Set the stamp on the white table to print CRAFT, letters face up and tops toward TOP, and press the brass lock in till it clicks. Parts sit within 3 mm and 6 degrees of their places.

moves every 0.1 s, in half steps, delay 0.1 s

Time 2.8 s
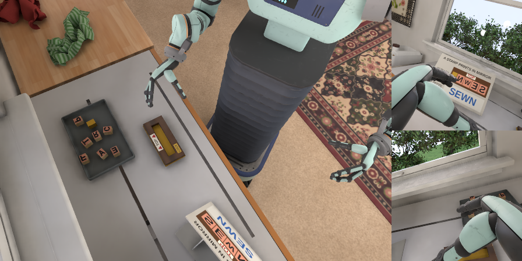C566 R483668348525555420404522485081t513490603i518589604m503590605e511678447 L596671305408536515519509598081t513510603i518411604m503411605e677662385

R498544501e535548486 L498542501502500499500e517524489
R500542500e529546487 L500540500e513526491
R498540501502500499500e526546486 L500540500e510528493
R498534501e523544483 L498536501e510526493
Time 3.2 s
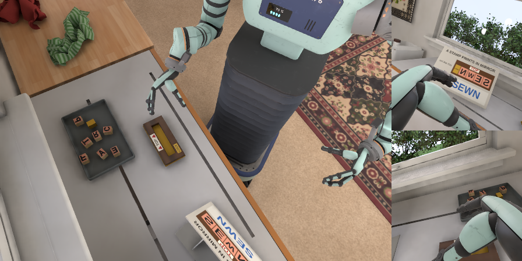C566 R483679348525555420404522485081t513490603i518589604m503590605e519689444 L596682305408536515519508598081t513510603i518411604m503411605e681667382

R500534500e522542486 L498534501e508526494
R500538500e523542488 L498536501e507528496
R498536501e523542488 L498536501e507528496
R499536503e525540487 L499536503e505528497
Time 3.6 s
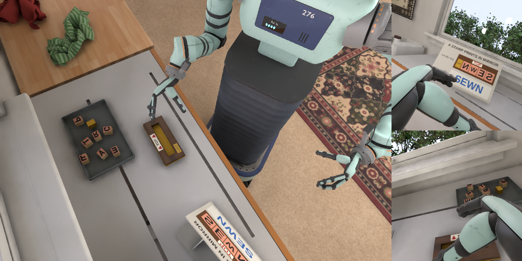C566 R483688348525556421404523485081t513490603i518589604m503590605e525701439 L596691305408536515519508598081t513510603i518411604m503411605e683675381

R500538500e521540489 L501534502e505528497
R500544500502500499500e513542491 L498532501e504528495
R497548499504500498500e503542494 L498532501e504528495
R497544499e499542494 L498526501498500501500e507524496
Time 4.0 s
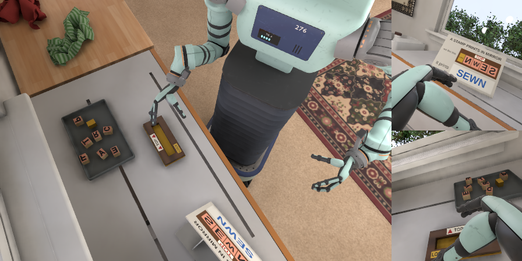C566 R483697348525556421404523486081t513490603i518589604m503590605e528708438 L596699305408536515519508598081t513510603i518411604m503411605e684679380

R498528501502500499500e498532492 L499512503e509514495
Re499514494 Le505504497
hold
hold
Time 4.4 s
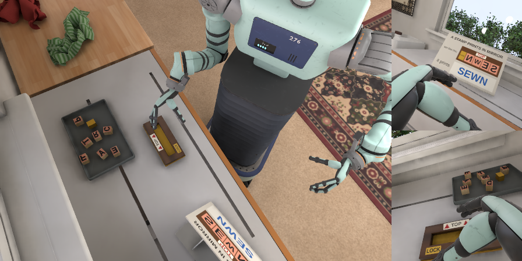C566 R482702347526557422404524486081t513490603i518589604m503590605e528714436 L596701305408536515519509598081t513510603i518411604m503411605e685682379

hold
hold
hold
Ri499500500m500492500
Ri497500500m500471494
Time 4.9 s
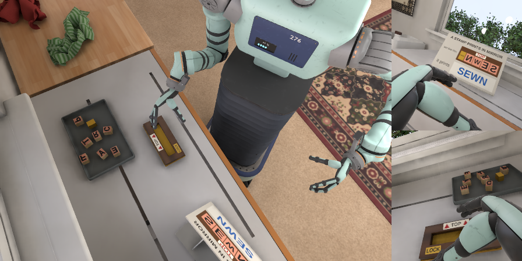C566 R482702347526557422404524486081t513490603i518589604m503590605e528714436 L596701305408536515519509598081t513510603i518411604m503411605e685682379

Ri496500500m501453476
Ri496500500m502458464
Rm502476467
hold
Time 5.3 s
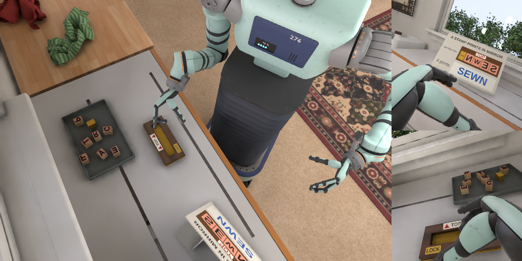C566 R482702347526557422404524486064t513490603i514589604m504544584e528714436 L596701305408536515519509598081t513510603i518411604m503411605e685682379

Rm500498493
Rm500500495
R500498500
R501496497501496502500
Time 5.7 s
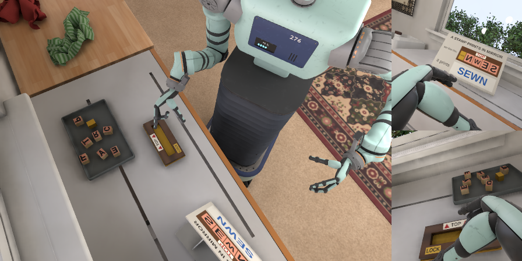C566 R482702347526557422404524486060t513489603i513588604m505537565e528714436 L596701305408536515519509598081t513510603i518411604m503411605e685682379

R505494488504486507500e469502501
R507494478506476515500e439504501
R508492473510464522500e413502499
R506490469516456530500e389494492
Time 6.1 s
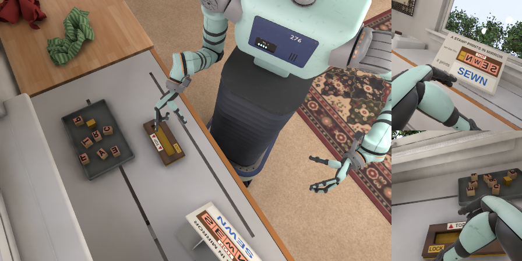C566 R484702345529561426404519477060t513489603i513588604m505537563e521714436 L596701305408536515519509598081t513510603i518411604m503411605e685682379

R500490470523450538500e366480488
R487490475528446544500e350462483
R471488484533448548500e343442478
R451482493537452553500e343418478
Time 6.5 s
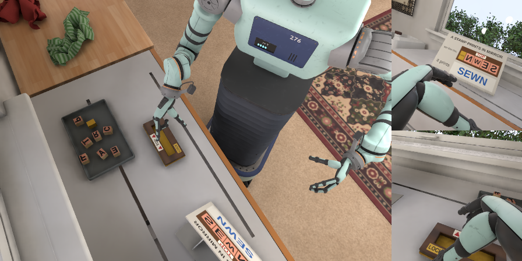C566 R484701339532580450416500445060t513489603i513588604m505537563e493710433 L596701305408536515519509598081t513510603i518411604m503411605e685682379

R428472502541458555500e350396478
R410458514544464556500e366378483
R401444523542474552500e388370490
R398432530539484547500e410366496
